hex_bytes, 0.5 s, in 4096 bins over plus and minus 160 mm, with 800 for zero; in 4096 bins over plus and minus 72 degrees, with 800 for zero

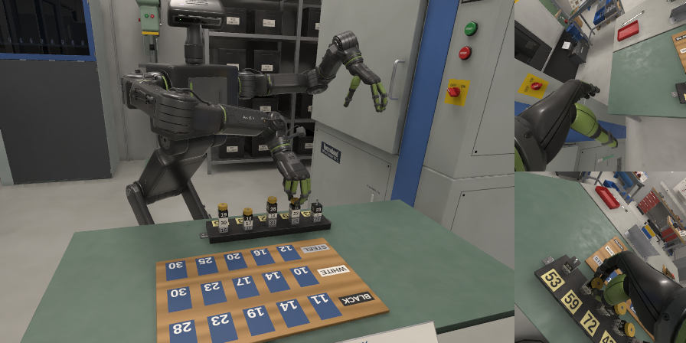R 122 380 825, 1 100 0, 58 0 -81, 19, tips 15 29 124, 23 63 125, 6 62 125, -10 42 56, -22 42 51. L 354 144 1061, 0 100 0, -71 0 70, 96, tips 15 12 123, 21 -106 124, 4 -106 125, -13 -107 122, -28 -104 102. Base. Camera 480, 1 34 94, 100 -3 0

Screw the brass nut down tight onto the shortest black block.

80A7F47FB7FA801BE9C527E8716835808861811804876823800800800800800800800800800800800800000800800800800800800800800800800800800800800800800800800
